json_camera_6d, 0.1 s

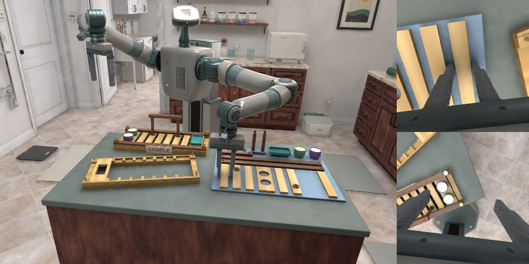R -428 -230 1285, -2 91 41, -78 -27 57, 128. L 106 166 1143, -2 91 41, -99 -6 10, 37. Base. Camera 636, 2 -91 -40
{"right": {"position": [-0.428, -0.230, 1.285], "rotation": [-0.629, 0.304, -0.716, -0.777, -0.272, 0.568], "gripper": 0.128}, "left": {"position": [0.106, 0.166, 1.143], "rotation": [-0.115, 0.401, -0.909, -0.993, -0.063, 0.097], "gripper": 0.037}, "base": [0.000, 0.000, 0.000]}

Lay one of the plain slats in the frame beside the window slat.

{"right": {"position": [-0.428, -0.231, 1.285], "rotation": [-0.629, 0.303, -0.716, -0.777, -0.271, 0.568], "gripper": 0.128}, "left": {"position": [0.106, 0.166, 1.143], "rotation": [-0.115, 0.402, -0.908, -0.993, -0.064, 0.097], "gripper": 0.018}, "base": [0.000, 0.000, 0.000]}
